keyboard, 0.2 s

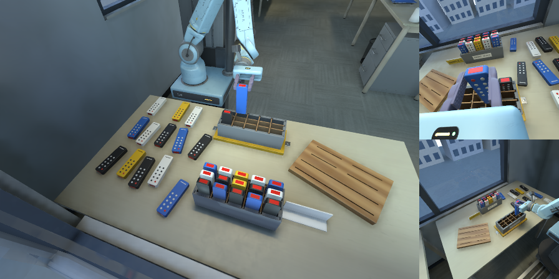R 79 390 593, -28 21 -94, -96 3 29, 39. Base. Camera 624, -4 75 66, 100 5 0

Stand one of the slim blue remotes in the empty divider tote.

> d1 f6 s19 k4 e2 j2 x39
